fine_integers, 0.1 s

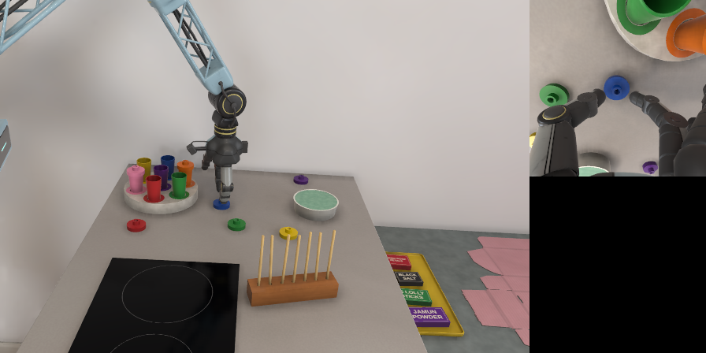R 705 196 52, 0 7 -100, 0 100 7, 37, tips 0 -31 176, 30 124 157, 0 29 178, -30 125 157. Camera 452 -1009 687, 27 86 -43, 96 -27 7
70501,19555,5174,-68,-31361,-1045,3712,0,-3146,17594,3034,12421,15683,0,2896,17832,-3034,12461,15690

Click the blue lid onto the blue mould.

70597,19517,4054,-64,-31357,-1042,2657,0,-2658,17594,3034,12409,15699,0,2310,17832,-3034,12371,15732
